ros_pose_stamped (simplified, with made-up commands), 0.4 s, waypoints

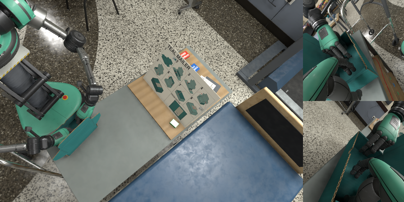R 508 -122 18, 9 -1 -100, 21 98 1, 50, tips 14 15 125, 24 80 125, 6 79 126, -10 40 66, -21 39 59. L 525 31 41, 6 0 -100, 12 99 0, 48, tips 15 -24 124, 24 -88 125, 7 -85 125, -10 -41 66, -22 -39 59. Base. Camera 910 -120 1141, -11 37 -92, 84 53 12
right_pose: {position: {x: 0.5082, y: -0.1219, z: 0.0180}, orientation: {x: 0.103, y: 0.994, z: -0.002, w: 0.044}}
right_gripper: {position: 0.0497}
right_thumb: {thumb_x: 0.0142, thumb_y: 0.0145, thumb_z: 0.1245}
right_index: {index_x: 0.0240, index_y: 0.0799, index_z: 0.1250}
right_middle: {middle_x: 0.0064, middle_y: 0.0785, middle_z: 0.1255}
right_ring: {ring_x: -0.0096, ring_y: 0.0402, ring_z: 0.0662}
right_little: {little_x: -0.0213, little_y: 0.0394, little_z: 0.0593}
left_pose: {position: {x: 0.5253, y: 0.0308, z: 0.0413}, orientation: {x: 0.062, y: 0.998, z: 0.000, w: 0.031}}
left_gripper: {position: 0.0475}
left_thumb: {thumb_x: 0.0155, thumb_y: -0.0239, thumb_z: 0.1243}
left_index: {index_x: 0.0239, index_y: -0.0876, index_z: 0.1252}
left_middle: {middle_x: 0.0067, middle_y: -0.0852, middle_z: 0.1249}
left_ring: {ring_x: -0.0096, ring_y: -0.0406, ring_z: 0.0664}
left_little: {little_x: -0.0216, little_y: -0.0395, little_z: 0.0593}
base: {forward: 0.0000, left: 0.0000, turn_left: 0.000}

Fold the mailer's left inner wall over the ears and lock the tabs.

right_pose: {position: {x: 0.5078, y: -0.1226, z: 0.0234}, orientation: {x: 0.100, y: 0.994, z: 0.003, w: 0.045}}
right_gripper: {position: 0.0501}
right_thumb: {thumb_x: 0.0143, thumb_y: 0.0145, thumb_z: 0.1245}
right_index: {index_x: 0.0242, index_y: 0.0795, index_z: 0.1256}
right_middle: {middle_x: 0.0067, middle_y: 0.0785, middle_z: 0.1247}
right_ring: {ring_x: -0.0096, ring_y: 0.0401, ring_z: 0.0661}
right_little: {little_x: -0.0211, little_y: 0.0395, little_z: 0.0594}
left_pose: {position: {x: 0.5250, y: 0.0278, z: 0.0405}, orientation: {x: 0.062, y: 0.998, z: 0.001, w: 0.030}}
left_gripper: {position: 0.0448}
left_thumb: {thumb_x: 0.0150, thumb_y: -0.0264, thumb_z: 0.1243}
left_index: {index_x: 0.0236, index_y: -0.0870, index_z: 0.1252}
left_middle: {middle_x: 0.0067, middle_y: -0.0854, middle_z: 0.1250}
left_ring: {ring_x: -0.0097, ring_y: -0.0399, ring_z: 0.0671}
left_little: {little_x: -0.0214, little_y: -0.0392, little_z: 0.0593}
